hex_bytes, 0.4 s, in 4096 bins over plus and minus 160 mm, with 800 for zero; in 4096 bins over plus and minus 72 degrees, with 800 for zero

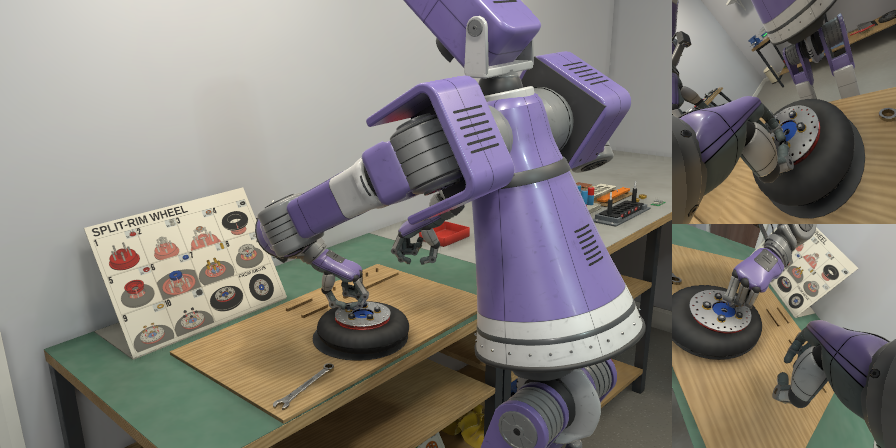R 156 588 1476, 1 100 0, -96 1 27, 9, tips 17 30 106, 18 64 108, 6 43 74, -10 40 66. L 0 644 1367, 13 99 -6, -96 14 25, 1, tips 18 -36 105, 19 -58 109, 7 -45 63, -10 -42 56. Base. Camera 709, -1 31 95, 100 5 0

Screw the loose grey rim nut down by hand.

800800800800800800E7780080080080080080080080080080080080080A7F47FA8038009D3FEF800800800800800800800800800800800800800800800
